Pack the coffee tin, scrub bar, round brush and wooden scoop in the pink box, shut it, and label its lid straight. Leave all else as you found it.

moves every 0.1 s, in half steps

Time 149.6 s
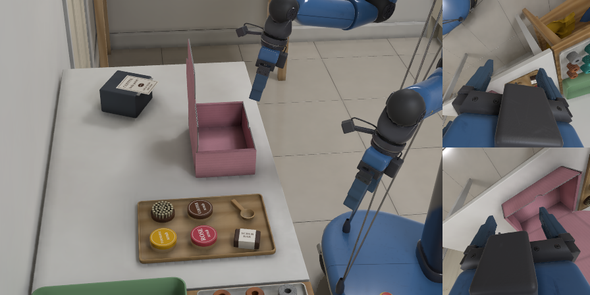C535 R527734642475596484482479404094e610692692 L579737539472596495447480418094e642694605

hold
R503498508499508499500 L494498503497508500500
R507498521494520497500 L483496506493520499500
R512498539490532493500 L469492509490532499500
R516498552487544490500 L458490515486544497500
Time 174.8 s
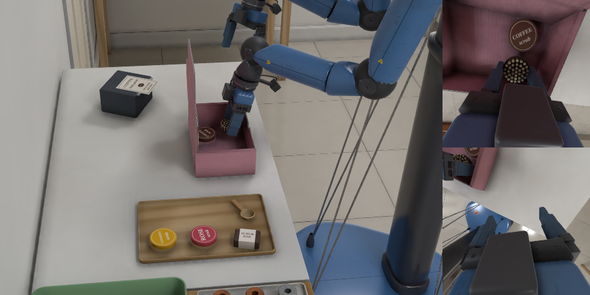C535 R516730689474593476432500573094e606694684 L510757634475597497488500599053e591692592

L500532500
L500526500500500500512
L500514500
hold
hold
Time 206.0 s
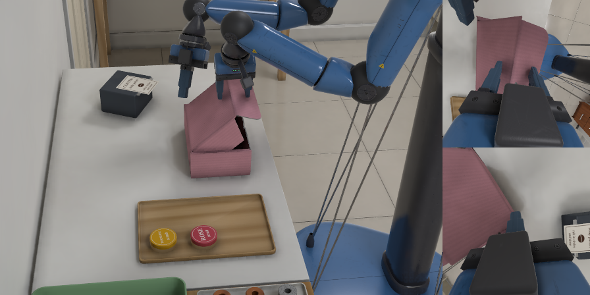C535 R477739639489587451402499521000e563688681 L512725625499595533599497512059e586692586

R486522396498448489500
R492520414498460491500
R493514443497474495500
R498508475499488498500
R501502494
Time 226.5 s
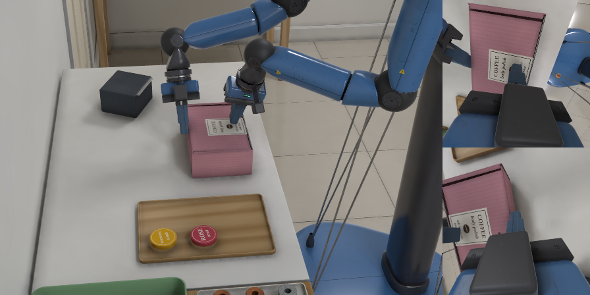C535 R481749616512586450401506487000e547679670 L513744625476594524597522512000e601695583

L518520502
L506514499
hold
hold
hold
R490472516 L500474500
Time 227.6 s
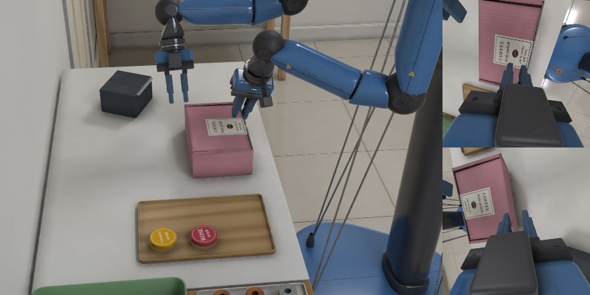C535 R476734634511586449401506487034e548681678 L516734613474594522596524513023e607695580

R492458593500500500527 L512486396493498504537
R494466577 L512488398495498505500
R498482545 L511490412495500503500
R499494514 L508492432495500503500
L503496462
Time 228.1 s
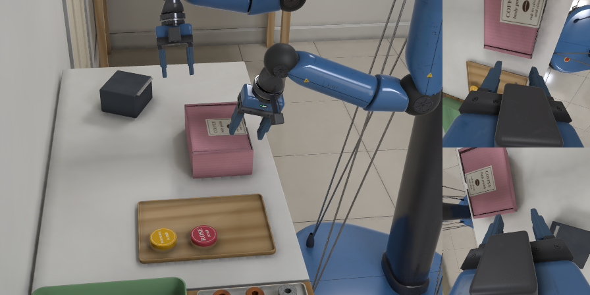C535 R475727651511585449401505487061e548681684 L518731590471594518595527512060e613695580

L501498488
hold
hold
L500500500
hold
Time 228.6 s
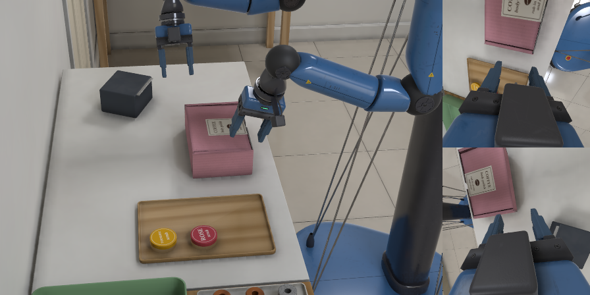C535 R475727650511586449401506487061e548681684 L519730587470594517595528512060e614695580

hold
hold
hold
hold
hold
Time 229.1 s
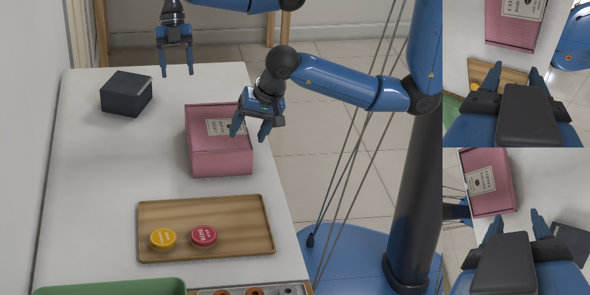C535 R475727650511586449401506487061e548681684 L519730587470594517595528512060e614695580

hold
hold
hold
hold
hold
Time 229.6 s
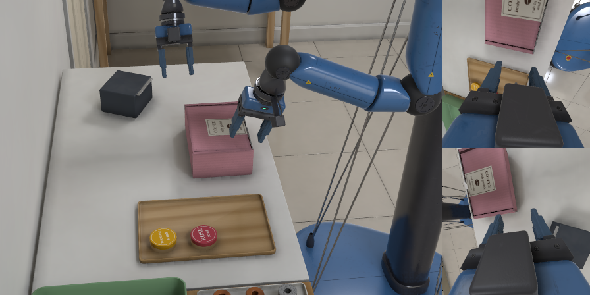C535 R475727650511586449401506487061e548681684 L519730587470594517595528512060e614695580

done
